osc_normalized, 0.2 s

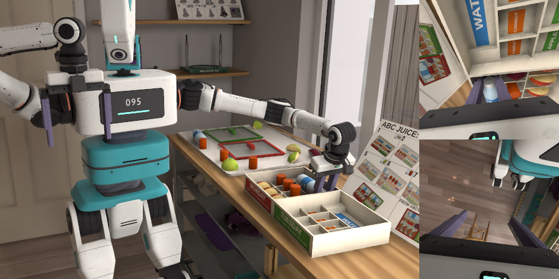R 316 -197 1098, 0 0 -100, 0 100 0, 128. L 433 525 827, -36 13 -92, -19 -98 -7, 30. Base. Camera 1337 -389 1394, -84 46 -29, 48 88 0

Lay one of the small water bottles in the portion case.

[0.000, 0.000, 0.000, 0.000, 0.000, 0.000, -1.00, 0.000, 0.000, 0.000, 0.000, 0.000, 0.000, 0.29, 0.000, 0.000, 0.000]
